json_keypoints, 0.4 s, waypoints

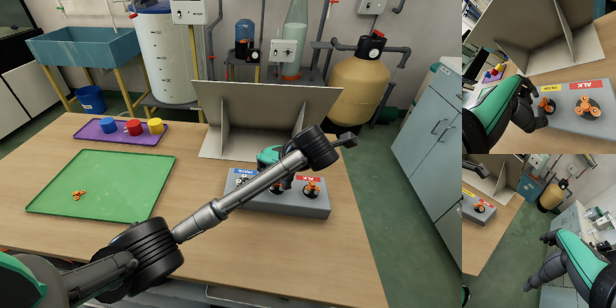R 381 -321 257, -1 0 -100, 100 0 -1, 96, tips 15 -12 123, 21 106 124, 4 106 125, -13 107 122, -28 104 102. L 512 32 93, 0 1 -100, -79 -61 -1, 13, tips 18 -27 106, 18 -66 107, 7 -44 70, -10 -40 61, -22 -40 56. Base. Head 17 39. Camera 103 25 532, 71 23 -66, 30 -96 -1
{"right": {"points": [382.6, -320.7, 377.0, 323.4, -321.2, 257.6, 439.4, -320.7, 256.4], "thumb": [15.0, -12.0, 123.1], "index": [21.1, 105.6, 124.2], "middle": [4.0, 106.2, 125.3], "ring": [-12.5, 106.7, 121.6], "little": [-28.1, 104.4, 102.2]}, "left": {"points": [511.6, 31.0, 212.9, 498.8, 21.9, 92.8, 524.9, 42.1, 93.1], "thumb": [17.7, -26.8, 106.5], "index": [17.8, -66.0, 107.4], "middle": [6.6, -43.5, 70.1], "ring": [-9.7, -40.3, 61.5], "little": [-21.5, -39.8, 55.6]}, "base": [0.0, 0.0, 0.000], "head": [0.301, 0.681]}

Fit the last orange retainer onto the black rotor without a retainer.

{"right": {"points": [382.5, -320.5, 377.1, 323.3, -321.0, 257.7, 439.3, -320.5, 256.5], "thumb": [14.9, -11.9, 123.1]}, "left": {"points": [471.6, 185.6, 225.5, 456.2, 179.0, 105.5, 486.0, 194.5, 105.5], "thumb": [17.8, -26.3, 106.5], "index": [17.6, -67.0, 107.3], "middle": [6.6, -44.0, 73.0], "ring": [-9.7, -40.4, 65.7], "little": [-20.8, -38.8, 59.5]}, "base": [0.1, 0.0, 0.000]}
